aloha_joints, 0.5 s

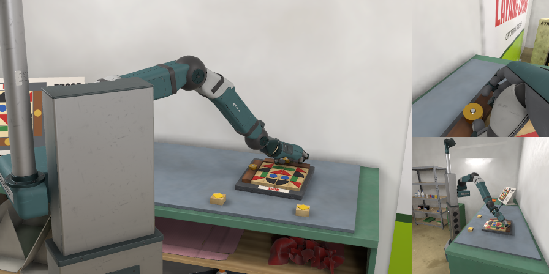R joints 85 73 66 -16 57, 167 -784 60, 54 -44 -71, -60 -80 4, 23, tips 7 20 109, 17 72 108, 6 43 74. Torso joints 710. Base. Camera -1351 441 821, 82 -47 -33, -50 -87 2
[1.482, 1.270, 1.155, -0.280, 0.989, 0.24, 0.007, 0.020, 0.109, 0.017, 0.072, 0.108, 0.006, 0.043, 0.074, 0.710, 0.000, 0.000, 0.000]

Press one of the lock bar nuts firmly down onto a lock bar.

[1.470, 1.250, 1.000, 0.057, 0.472, 0.05, 0.028, 0.022, 0.097, 0.017, 0.073, 0.108, 0.006, 0.043, 0.074, 0.710, 0.000, 0.000, -0.001]
